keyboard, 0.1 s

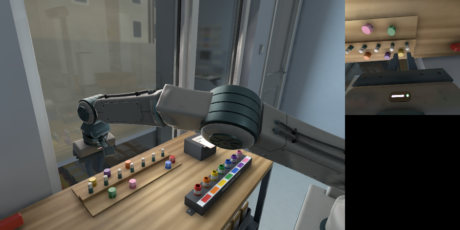R -243 376 531, -18 97 18, -67 1 -74, 24. Base. Camera 485, 1 33 94, 100 -2 0

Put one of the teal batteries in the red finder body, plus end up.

> a3 f6 s2
